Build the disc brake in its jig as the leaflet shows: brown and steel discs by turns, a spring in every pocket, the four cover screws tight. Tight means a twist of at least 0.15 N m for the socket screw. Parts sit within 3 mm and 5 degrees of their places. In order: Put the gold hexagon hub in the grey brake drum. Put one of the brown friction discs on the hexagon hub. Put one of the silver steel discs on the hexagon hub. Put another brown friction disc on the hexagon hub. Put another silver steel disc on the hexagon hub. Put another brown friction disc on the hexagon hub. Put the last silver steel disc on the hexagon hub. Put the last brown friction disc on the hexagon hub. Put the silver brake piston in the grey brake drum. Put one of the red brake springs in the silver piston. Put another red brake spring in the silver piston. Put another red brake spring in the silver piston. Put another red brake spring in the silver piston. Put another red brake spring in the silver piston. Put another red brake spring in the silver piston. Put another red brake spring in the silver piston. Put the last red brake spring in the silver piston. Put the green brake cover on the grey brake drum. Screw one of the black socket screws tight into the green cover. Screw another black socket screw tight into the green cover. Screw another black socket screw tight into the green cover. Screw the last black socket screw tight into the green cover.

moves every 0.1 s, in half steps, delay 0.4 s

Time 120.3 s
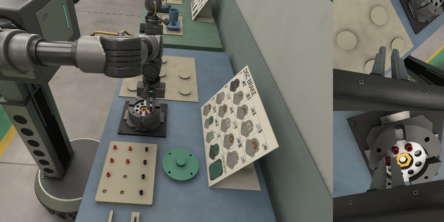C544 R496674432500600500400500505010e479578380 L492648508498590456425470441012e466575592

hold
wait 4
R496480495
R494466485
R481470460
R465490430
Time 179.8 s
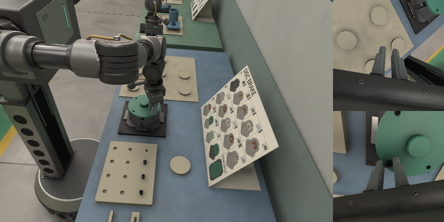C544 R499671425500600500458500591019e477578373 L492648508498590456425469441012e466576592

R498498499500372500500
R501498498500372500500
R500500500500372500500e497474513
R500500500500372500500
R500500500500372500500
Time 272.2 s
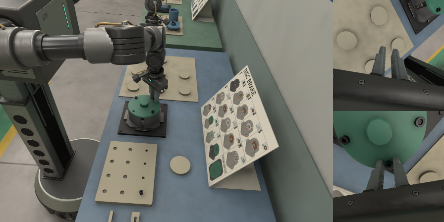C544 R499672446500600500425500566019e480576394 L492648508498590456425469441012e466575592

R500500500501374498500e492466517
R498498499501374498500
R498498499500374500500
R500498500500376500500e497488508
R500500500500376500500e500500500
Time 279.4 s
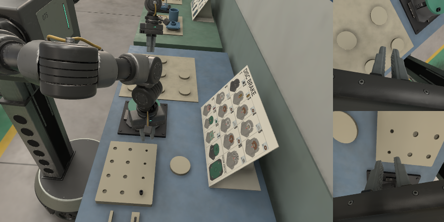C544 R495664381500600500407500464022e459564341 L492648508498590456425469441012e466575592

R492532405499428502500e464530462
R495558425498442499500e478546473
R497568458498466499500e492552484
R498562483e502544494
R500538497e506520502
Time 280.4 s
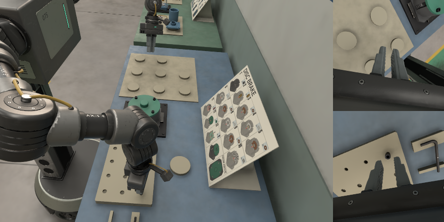C544 R492678343500600500480500402022e443579321 L492648507498590456425470441012e466575592

hold
hold
hold
R502498501
hold
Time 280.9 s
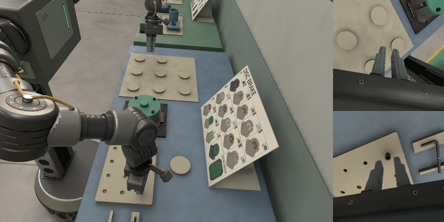C544 R492679343500600500480500402022e443579321 L492648507498590456425470441012e466575592

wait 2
R499516502
R499530502
R499538502
R500532500
R500522500
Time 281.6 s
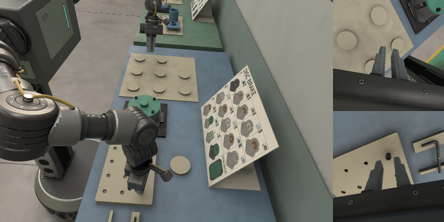C544 R492679343500600500480500402022e443579321 L492648508498590456425470441012e466575592

R500510500
hold
hold
R500500500500498500478
hold
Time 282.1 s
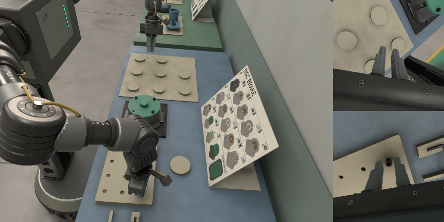C544 R492686343500600500480500402022e445583322 L492648507498590456425470441012e466575592

R500500500500500500500
hold
hold
hold
R500474500
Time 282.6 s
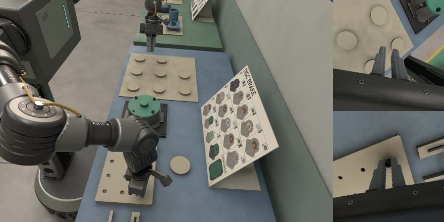C544 R492686343500600500481500402012e445584322 L492648508498590456425470441012e466575592

R500446500
R500414500
R498400503500498500500
R495396516499484502500e488436503
R493406538499466502500
R490432568499438502500
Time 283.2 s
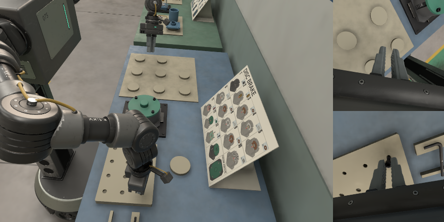C544 R492680343500600500481500402011e443581322 L492648507498590456425469441012e466575592

R485462592500416503500
R484484606500402503500
R483494611502398501500
R483500611500398500500e546480545
R480502611500396500500e552478558
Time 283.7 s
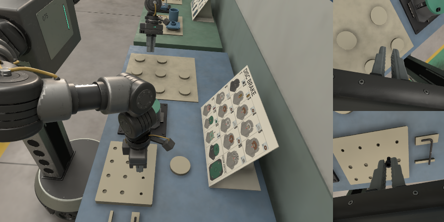C544 R490658353500600499511499401011e441568322 L492648508498590456425470441012e466576592

R482500612502398501500e554480564
R482500612502398501500e551484568
R483498611502398501500e551486575
R481500609500398500500e550486582
R483500611500398500500e550488589
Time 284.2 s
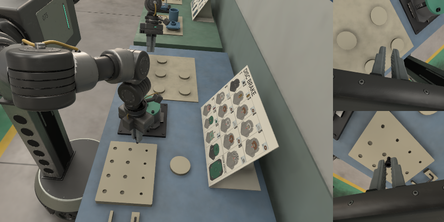C544 R486657380500600499584499446011e452562334 L492648507498590456425470441012e466575592

R481500609502398501500e545490593
R482500608502402501500e539490591
R484502599502408501500
R488516571500432500500
R491528541500460500500
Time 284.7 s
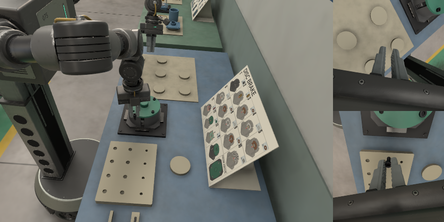C544 R481657408500600499595500531011e465558354 L492648507498590456425470441012e466575592

R496526515501484498500
R500514503
hold
R500500500500500500500
hold
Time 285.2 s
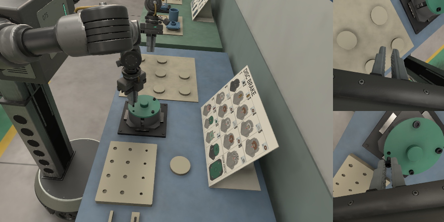C544 R478661426500600499561501579011e473559373 L492648508498590456425469441012e466575592

hold
hold
R498500499
R498502499
R498514499
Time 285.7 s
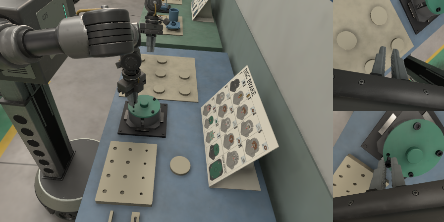C544 R478662426500600500560500580011e474561374 L492648508498590456425469441012e466575592

R498528499
R500532500
R500528500
R500524500
R499522502
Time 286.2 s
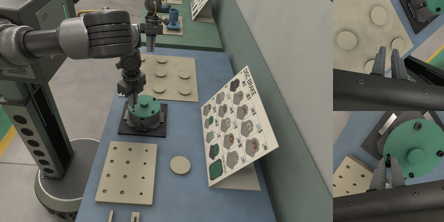C544 R478663426500600500561500580011e474561374 L492648508498590456425470441012e466575592

R499514502
R500506500
hold
hold
R500500500500548500500
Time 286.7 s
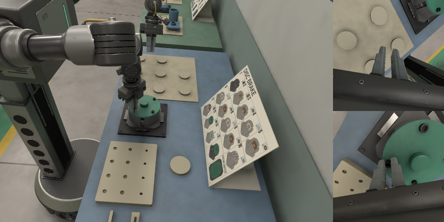C544 R478670426500600500561500580011e476567375 L492648508498590456425470441012e466575592

R500500500500596500500e501508496
R500500500500622500500
R500500500500624500500
R500500500501624498500e501512493
R500500500501624498500
R500500500500624500500
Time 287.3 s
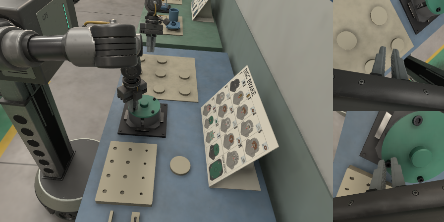C544 R478670426500600500582500558011e476569375 L492648508498590456425469441012e466575592

R500500500500624500500
R500500500500626500500e501510496
R500500500501626498500
R499500502501626498500
R499500502500624500500
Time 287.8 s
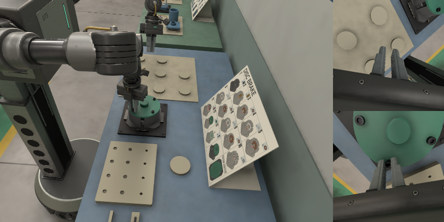C544 R478670426500600500590500456011e476572373 L492648508498590456425469441012e466575592

R499500502502624501500e500510500
R499500502502624501500
R499500502500624500500e501506496
R499500502500624500500e500492503
R499500502500624500500e500490503
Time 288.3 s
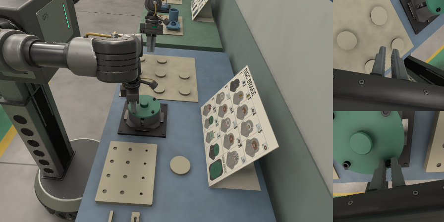C544 R478670426500600500503500400011e477575372 L492648507498590456425470441012e466575592

R499500502500624500500e500496500
R499500502500624500500
R499500502501626498500
R500500503501626498500e500494500
R500500503503624500500e499484502
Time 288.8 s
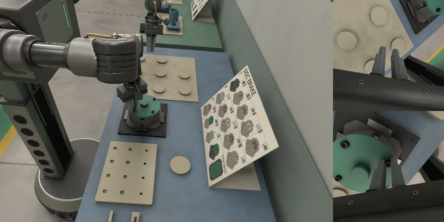C544 R478670426500600500413500450011e477575372 L492648507498590456425470441012e466575592

R500500503502624501500
R500500503500618500510
R500500503500578500508
hold
R500500500
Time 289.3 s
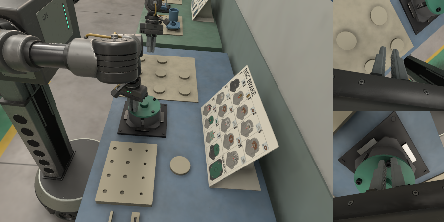C544 R478671426500600500415500553011e477575372 L492648507498590456425470441012e466575592

R498500499500500500500
Re500496497
hold
hold
R500500500
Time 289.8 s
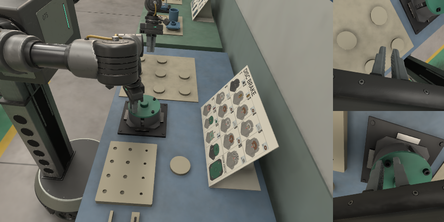C544 R478671426500600500456500590019e477577371 L492648508498590456425469441012e466575592

hold
hold
hold
R498502499
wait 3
R500500500500450500500
